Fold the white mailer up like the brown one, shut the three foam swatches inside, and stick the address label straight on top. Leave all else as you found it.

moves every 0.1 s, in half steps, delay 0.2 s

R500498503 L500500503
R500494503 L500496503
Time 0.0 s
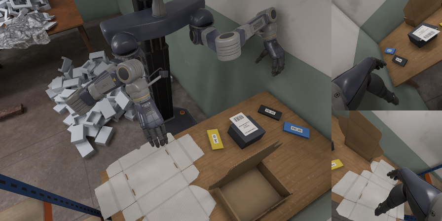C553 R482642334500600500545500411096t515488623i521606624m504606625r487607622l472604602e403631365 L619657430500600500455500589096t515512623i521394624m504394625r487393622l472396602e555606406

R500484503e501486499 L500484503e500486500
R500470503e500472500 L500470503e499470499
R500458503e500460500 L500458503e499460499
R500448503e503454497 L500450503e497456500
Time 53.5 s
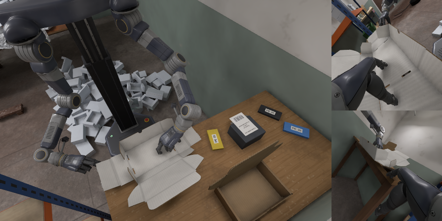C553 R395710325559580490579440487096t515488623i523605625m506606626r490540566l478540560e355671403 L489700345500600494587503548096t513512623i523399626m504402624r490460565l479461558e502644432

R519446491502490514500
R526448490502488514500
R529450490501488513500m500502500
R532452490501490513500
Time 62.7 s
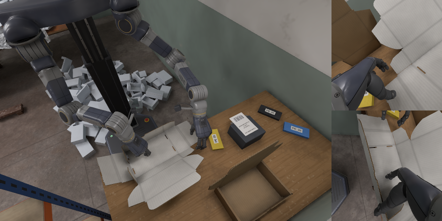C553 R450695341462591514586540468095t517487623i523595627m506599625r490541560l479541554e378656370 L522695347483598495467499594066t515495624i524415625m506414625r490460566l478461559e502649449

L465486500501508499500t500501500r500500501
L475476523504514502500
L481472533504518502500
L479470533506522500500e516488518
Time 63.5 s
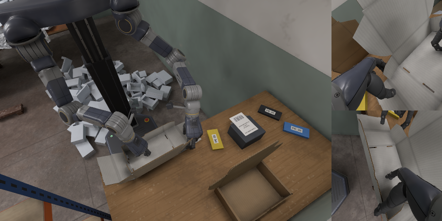C553 R450695341462591514586540468095t517487623i523595627m506599625r490541559l478541554e378656370 L511691349483598502484495599061t515491625i524415625m506416625r490460566l479461559e503648449

L454484493508532500500
L454488479510532499500i501502500
L460496468510532499500
L467502460508530500500
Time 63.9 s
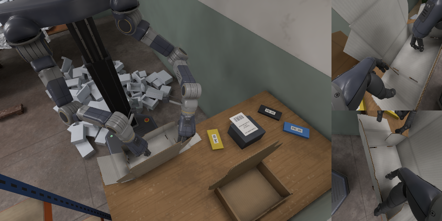C553 R450695341462591514586540468095t517487623i523595627m506599625r490541559l478541554e378656370 L502687351484598512507489599060t515491625i523416626m506416625r490460566l479461559e506645446

L475506458507526499500
L482510459506520497500i500499500
L488514463503514497500
L492516467501510499500m500498501
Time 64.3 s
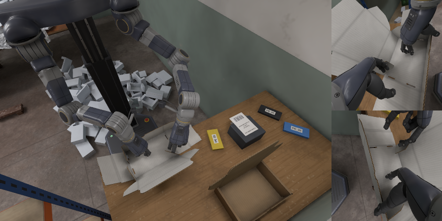C553 R450695341462591514586540468095t517487623i523596627m506599625r490541559l478541554e378656370 L495687342489597523530481593059t515491625i524417626m506417625r490460566l479461559e506638429

L494516473501506499500
L495512480501504499500
L500494500500500500500
L506472522e517496525
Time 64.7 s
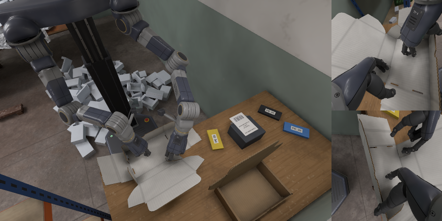C553 R450695341462591514586540468095t517487623i523596627m506599625r490541559l478541554e378656370 L494690336491596525536479591060t515491625i524416626m506416626r490460566l479461559e503636423

L510460534497494500500m501499499e525498539
L509456537497492500500
L505440536497486503500
L504428534494478503500m500501500
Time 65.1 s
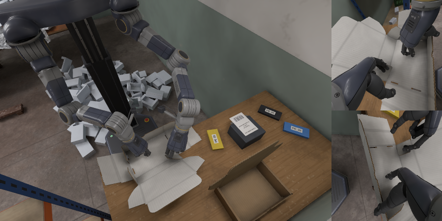C553 R450695341462591514586540468095t517487623i523596627m506599625r490541559l478541554e378656370 L495684340491597524534481592061t515491625i524416626m507415625r490460566l479461559e507635429

L510440553490480504500m499501500
L516466577487486504500e507530594
L516496601483494505500e486548615
L509520614481500506500e456566627
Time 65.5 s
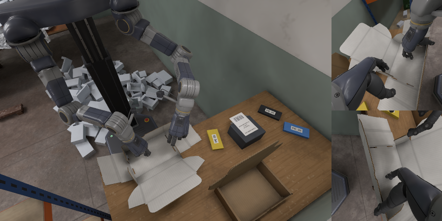C553 R450695341462591514586540468095t517487623i523596627m506599625r490541559l478541554e378656370 L496672348486598517523486596060t515491625i524416626m507415625r490460566l479461559e510637439

L503528619480504505500e427570625
L500530619480504505500e407566614
L500532619480504505500e389562598
L497540610481504506500e368562563
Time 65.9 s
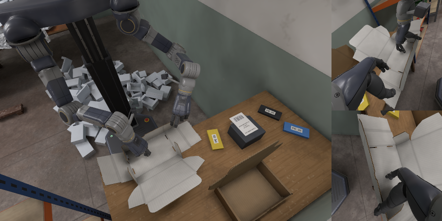C553 R450695341462591514585540468095t517487623i523596627m506599625r490541559l478541554e378656370 L499674372483599503521501598060t515491625i524416626m506415625r490460566l479461559e501650466

L487560572486504505500e360564503
L475576526491504502500e371556453
L472564487e421534445
L478540464503502500500e475514463
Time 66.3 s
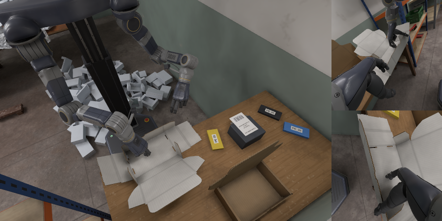C553 R450695341462591514585540467095t516488623i523596627m506599625r490541559l478541554e378656370 L498683393480597488522516596060t515491625i524416626m506415625r490460566l479461559e472664479

L494520454507504499500e529498484
L509508454509506498500
L516502453513506496500
L518500454514506495500
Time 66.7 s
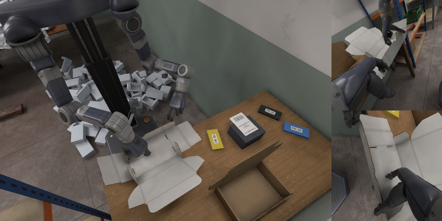C553 R450695341462591514586540468095t517488623i523596627m506599625r490541559l478541554e378656370 L494693387479597489524516596060t515491625i524416626m506416625r490460566l479461559e465669470

L512500451516508494500
L507500448517510492500
L498498448519510494500
L488498448517510495500
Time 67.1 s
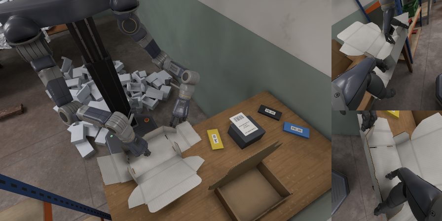C553 R450695341462591514586540468095t517488623i523596627m506599625r490541559l478541554e378656370 L499693376483598503531503595060t515491625i524416626m506416625r490460566l479461559e488660464

L478498452517510492500
L470498457517510492500
L461498463517510492500i500498499
L456498470517510492500
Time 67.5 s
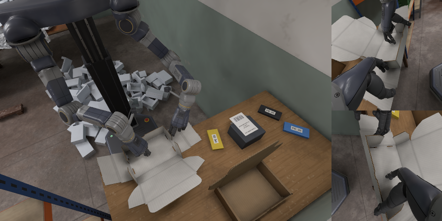C553 R450695341462591514586540468095t517488623i523596627m506599625r490541559l478541554e378656370 L497693367487598516537490592060t515491625i524417626m506416625r490460566l479461559e497655454

L453496478516510491500e515476451
L453496486516508491500i500498500
L455496498513506494500
L460498504510506496500
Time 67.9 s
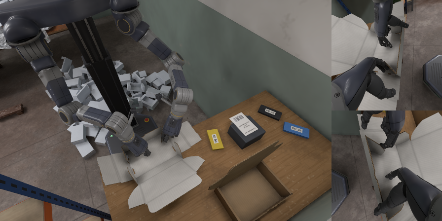C553 R450695341462591514586540468095t517488623i523596627m506599625r490541559l478541554e378656370 L488692361495595529543475587060t515491625i524416625m506416625r490460566l479461559e501649443

L467498508506504497500
L474496507504502499500
L497490503500500500500
L523482495
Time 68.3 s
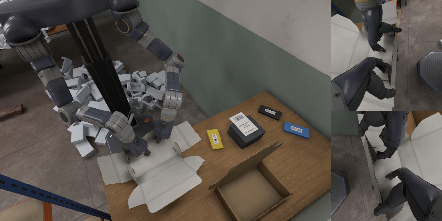C553 R450695341462591514586540468095t517488623i523596627m506599625r490541559l478541554e378656370 L480692361500593537545467583061t515491625i524415625m506416625r490460566l479461559e501648438

L539476492494498503500i500501500
L539470492493496504500
L531452496488494505500
L524438503487492506500i500501500e516490521
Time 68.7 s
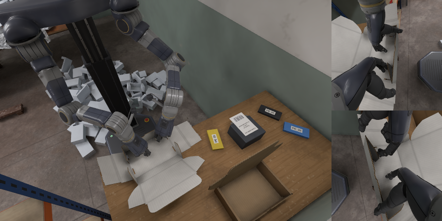C553 R450695341462591514586540468095t517488623i523596627m506599625r490541559l478541554e378656370 L483688361499593536545468584061t515491625i524414625m506416625r490460566l479461559e502647438

L522446510488494505500
L522466512493496504500
L512484508
hold
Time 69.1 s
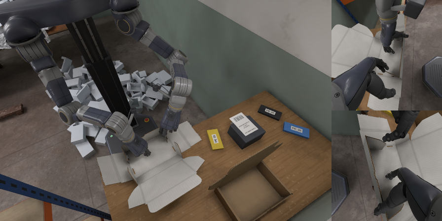C553 R450695341462591514586540468095t517488623i523596627m506599625r490541559l478541554e378656370 L489677361494596527542478588060t515491625i524416625m506416625r490460566l479461559e505645442

hold
L499500499
L500498500499498501500t500497500i500504500m500504500
L504496496498488510500t500496500i500505500m500505500
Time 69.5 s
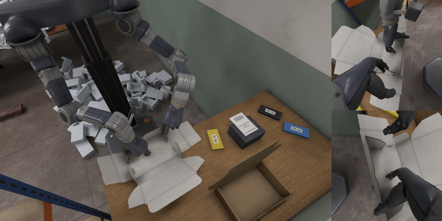C553 R450695341462591514586540468095t517488623i523596627m506599625r490541559l478541554e378656370 L491675362492596526541479589060t515491625i524416625m506416625r490460566l479461559e505645443

L512496492496476520500t500496500i500505500
L519494488494466529500t500496500i500504500m500504500
L520492487491460535500t500496500
L523492487490458539500m500501500
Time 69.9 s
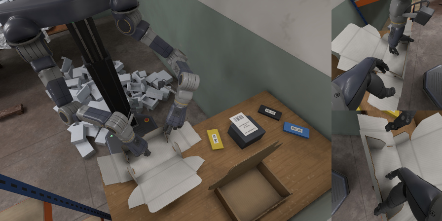C553 R450695341462591514586540468095t517488623i523596627m506599625r490541559l478541554e378656370 L493674361480595522532485594052t515488625i524421625m506420625r490460566l479461559e504646444

L523492487490456539500t500486498i500507499m500507499r500500498l500500498
L520492487491456538500t500496499i500502500m500502500r500500499l500500499e475524523
L519494488491456538500t500502500i500499500m500499500l500500501
L520496487490456539500r500500501l500500501
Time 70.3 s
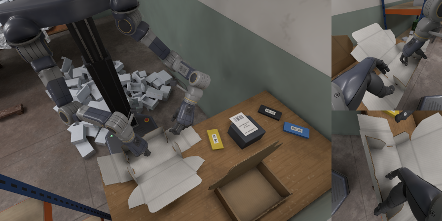C553 R450695341462591514586540468095t517488623i523596627m506599625r490541559l478541554e378656370 L497672357446584501498498600036t516477624i524426625m506426625r490460565l479461558e498653450

L518498484491458541500l500500501
L513504472491462543500
L505514458488466546500
L498524448486470547500
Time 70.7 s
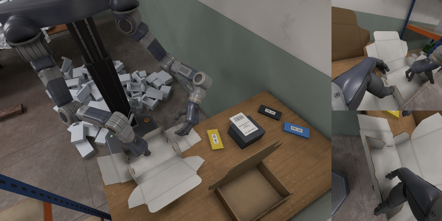C553 R450695341462591514586540468095t517488623i523596627m506599625r490541559l478541554e378656370 L500671353428566478471500596046t515484624i524423625m506423625r490460566l479461559e492658453

L494528443485474549500
L493528442485476549500
L493530447488476543500
L490540466491482529500
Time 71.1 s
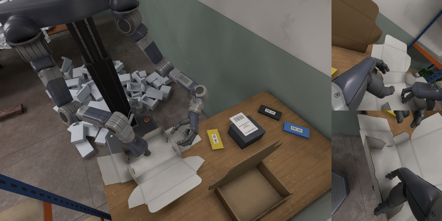C553 R450695341462591514586540468095t517488623i523596627m506599625r490541559l478541554e378656370 L500675339416529454450494586046t515484624i524423625m506423625r490460566l479461560e484662448

L487546485495490515500
L486532502
L482514516
L483500526500500500500e483512526
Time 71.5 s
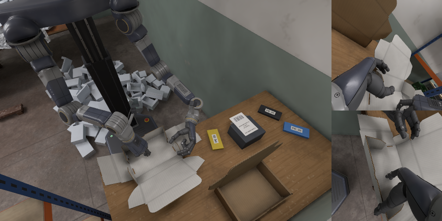C553 R450695341462591514586540468095t517488623i523596627m506599625r490541559l478541554e378656370 L498682334417514446444490582046t515484624i524423625m506423625r490460566l479461560e480664445

L482494530e480512529
L480494532e475512526
L480498532
L482502530m500502500
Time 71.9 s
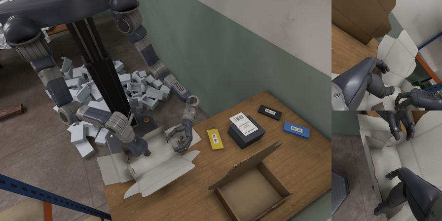C553 R450695341462591514586540468095t517488623i523596627m506599625r490541559l478541554e378656370 L494682340417514445444490582046t515484624i524423625m506422625r490460566l479461560e474667451

L480504529500500500500
L483506526499500499500
L486510523494500497500
L491512517492500494500m499501501
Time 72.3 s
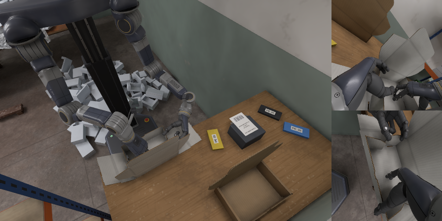C553 R450695341462591514586540468095t517488623i523596627m506599625r490541559l478541554e378656370 L490682346418514445444490582046t515484624i524423625m507423625r490460566l479461560e469669454

L492514510488500492500
L496516504486502491500
L497518503485502489500
L499518501485500489500m498502499
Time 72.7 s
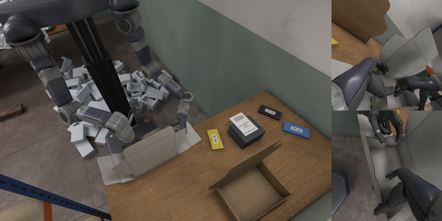C553 R450695341462591514586540468095t517488623i523597627m506599625r490541559l478541554e378656370 L489685349418514444443500582046t515484624i524423625m507422626r490460566l479461560e464670456

L497518500488500492500
Rt498507502m500500501l500500499 L499516499t498500500
Rt498505502i501504499 L499514499t494500500
Rt498504501m500501500l501500500 L497512500503498500500t492500500m497501500
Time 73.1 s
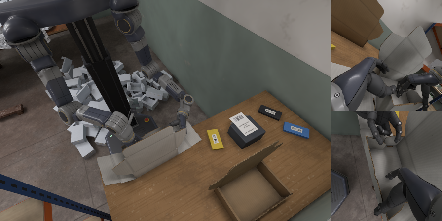C553 R450695341462591514586540468095t517488623i523597627m506599625r490541559l478541554e378656370 L489686350419514443444513582046t521484625i524423625m507423625r490460566l479461560e465670455

Rt498508502i500502499m500499500r500500501l501500501 Lt491500500
Rr500501500l501500500 Lt490500499
Rt498505501i500503499m500500501 Lt490501499
R496514501t499503501m500501500 Lt489501499
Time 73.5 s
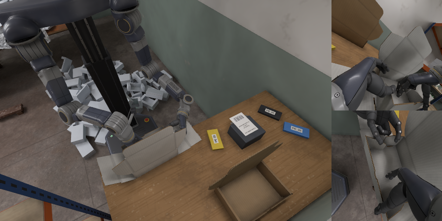C553 R450695341462592514586540468094t517489624i523598627m506599625r490541560l479541554e378656370 L489686350419514443444513582046t520483625i524423625m507422625r490460566l479461560e464670455

R496502501t499502500i501504499m500503500r500499501l501500501 Lt489501499
R496486501t499500500i501506499m500506500r500499504l500500503 Lt488501499m498502499
R497472500t499498499i501506498m500507500r500500504l500500504 L499514499t487501499
R499460499r500500504
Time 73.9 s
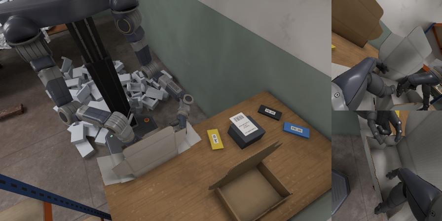C553 R449694341461591515585542468096t516491624i524602625m506601625r490541561l479540555e379656370 L489686350419514443444513582046t519484624i524423625m506423625r490460566l479461560e464670455

R497450500l500500502 Lt486500499
R493442498 Lt486500498
R476430489497496494500r500499501l500499501 Lt485500498m498501500
R454424477496492487500
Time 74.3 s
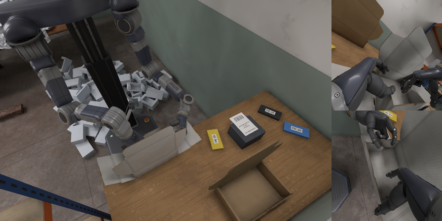C553 R449685341461591515585542468096t516488623i524601626m506606625r490541564l478540558e380654368 L489686350419514442444513582046t518484624i524423625m506423625r490460566l479461560e464670455

R425446462495488477500r500499501 Lt484500499m498501501
R403474453496484469500l501499501
R392490449496482466500 Lt484500499
R392492447493482466500 Lt483500498m498501500
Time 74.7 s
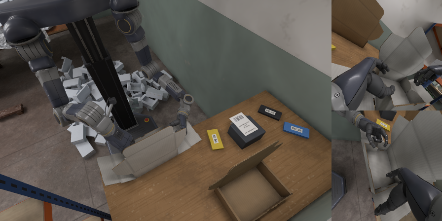C553 R437672334472596510592529473096t516488623i524601626m506606625r490540565l478540559e374655366 L489686350419514442444513582046t517484624i524423625m506423625r490460566l479461560e464670455

R394492445493482466500
R395492447493482466500 Lt483500498
R396494448493482469500
R405494451494482470500 Lt483500498
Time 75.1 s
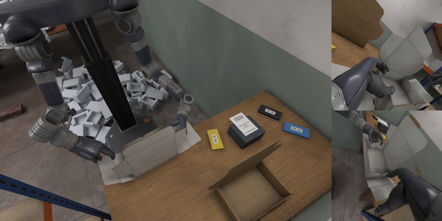C553 R415670323498600503599502485096t516488623i524601626m506606625r490540566l479539560e359662373 L489686350419514442444512582046t516484625i524423625m506423626r490460566l479461560e464670455

R425494462494486476500 Lm499501499
R449496473495492483500 Lt482500497
R474498486499496493500
R493500495
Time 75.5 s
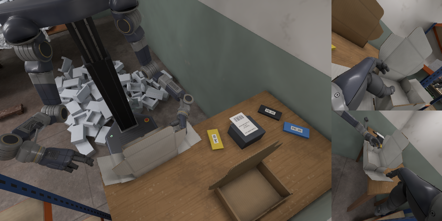C553 R397669313519598499598481497096t516488623i524601626m506606625r490540566l479539560e352663374 L489686350419514442444512582046t516484625i524423625m506423625r490460566l479461560e464670455

hold
Lm500500501
Lt482500498
hold
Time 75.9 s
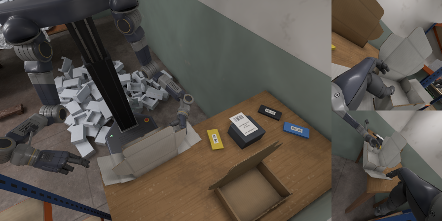C553 R395669312521598500598479498096t516488623i524601626m506606625r490540566l479539560e350662373 L489686350419514443444512582046t516484624i524423625m506423625r490460566l479461560e464670455

R503500500 L497518500t481500498
R504500502
hold
Lt480499497m499500499
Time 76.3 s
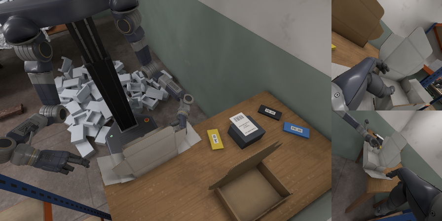C553 R395669312521598500598479498096t516488623i524601626m506606625r490540566l479539560e351662373 L489686350419514443444512582046t516484625i524423625m506423626r490460566l479461560e464670455

hold
hold
hold
hold
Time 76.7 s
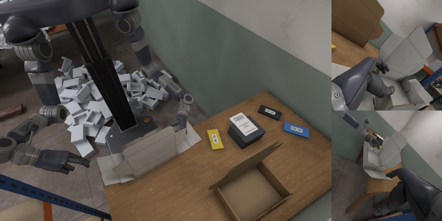C553 R395669312521598500598479498096t516488623i524601626m506606625r490540566l479539560e351662374 L489686350419514443444512582046t516484625i524423625m506423625r490460566l479461560e464670455

Lt480499496
hold
hold
Lt479500497m499501501
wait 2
R503528500499504490500t499514502i500494500m500491500
R501556501498508480500t499518502i500491500m500488500
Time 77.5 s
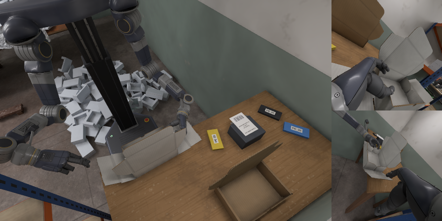C553 R395669312521598500598479498096t516488623i524601626m506606625r490540566l479539560e351662374 L489686350419514443444511582046t516484624i524423625m506423626r490460566l479461560e464670455

R500580503497514470500t500516501m500488500
R506590503497516467500t500511500i500492499m500488500
R517572506498510474500t500505500i500490500m500488500
R531540507498502483500t500507500i500489500m500488500 Lt480500497m500500499
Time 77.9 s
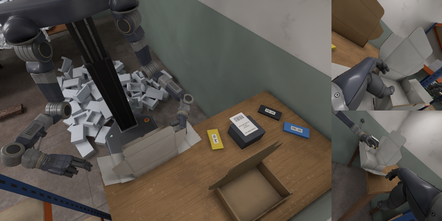C553 R396682312537593496592463491073t515505625i523592626m506594625r490540566l479539560e351666382 L489686350419514443444511582046t515484624i524423625m506423626r490460566l479461560e464670455

R545510511499494493500t500508500i500499500m500499500
R553492511500490500500t501522497i500495500m500495499r500501498l500501498
R556480511500488503500t500501500i500499500m500498500r500501500l500501500
R555478513500486506500t501512498i500489499m500488498r500500499l500500499 Lm499500500
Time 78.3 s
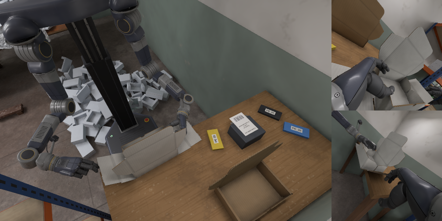C553 R404689314547588496588453492055t515514625i523584626m506584625r490540566l479539560e353669389 L489686350419514443444511582045t515483624i524423625m507423625r490460566l479461560e464670455

R552472512498480510500t500490501i500499500m500499501r500500501l500499501
R549466509498476515500
R548466511498474518500t499490501i501505500m500505501r500500501e504478445 Lt480501497
R550468514499474520500 Lt481501498
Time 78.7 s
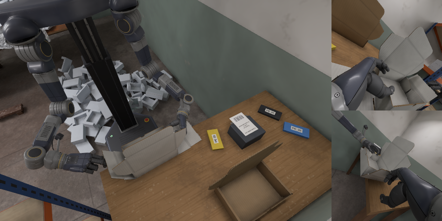C553 R415683317542591501591458503042t516520624i523577625m506577625r490540565l479539559e355667385 L489686350419514443444511582045t515483624i524423625m506423625r490460566l479461560e464670455

R552472515499474520500i500501500
R554476515496474517500 Lm499500501
R552480515496476514500
R547484514497480511500m500502500
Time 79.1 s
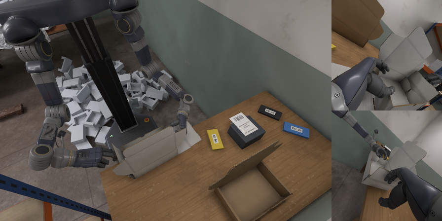C553 R425677320527596506593472522052t515513625i524581625m506580625r490540566l478539559e357662373 L489686350419514443444511582046t515484625i524423625m506423625r490460566l479461560e464670455

R545490514496482504500
R545498514494484500500
R540510515490484495500
R538518515486484494500m501503500 Lt482500497
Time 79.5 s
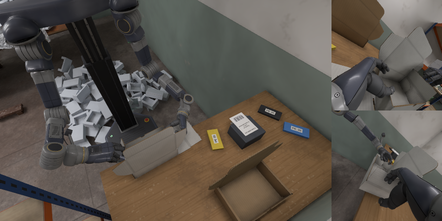C553 R435674323520598507590479537052t515513625i524581626m506579625r490540566l478539559e362657365 L489686349419514442444511582047t515484625i524423625m506422626r490460566l479461560e464670455

R530528516485488492500 Lm499501499
R525536513485492492500m500499500 Lt482500497
R518538511485496492500i500504500
R512534508486498494500 Lm499501500
